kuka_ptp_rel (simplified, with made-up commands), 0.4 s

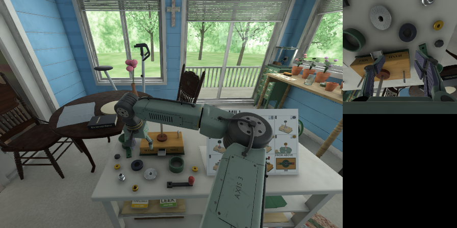R joints 31 108 -83 109 95 -88 81, 699 202 111, 26 0 -97, 2 100 0, 74. Torso joints 596. Base. Camera 246 10 551, 86 10 -50, 12 -99 0

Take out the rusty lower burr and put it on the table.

PTP_REL {A1 1.07, A2 -0.47, A3 -1.50, A4 -7.11, A5 -11.41, A6 -1.87, A7 5.15}
